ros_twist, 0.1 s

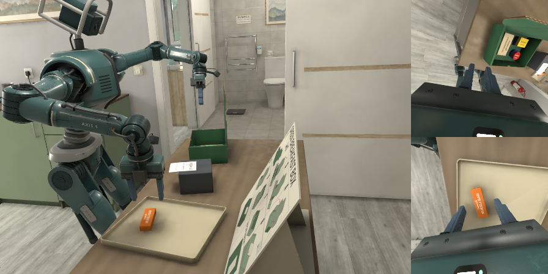R 351 -528 82, -1 19 -98, 100 -3 -2, 65. L 486 190 183, -1 -34 -94, 0 -94 34, 24. Base. Camera 556 -1370 522, -4 95 -31, 100 2 -6

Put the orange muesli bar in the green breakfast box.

right_twist: {linear: {x: -0.005, y: -0.004, z: -0.003}, angular: {x: 0.03, y: 0.00, z: 0.10}}
right_gripper: {position: 0.065}
left_twist: {linear: {x: 0.000, y: 0.000, z: 0.000}, angular: {x: 0.00, y: 0.00, z: 0.00}}
left_gripper: {position: 0.024}
cmd_vel: {linear: {x: 0.000, y: 0.000}, angular: {z: 0.00}}
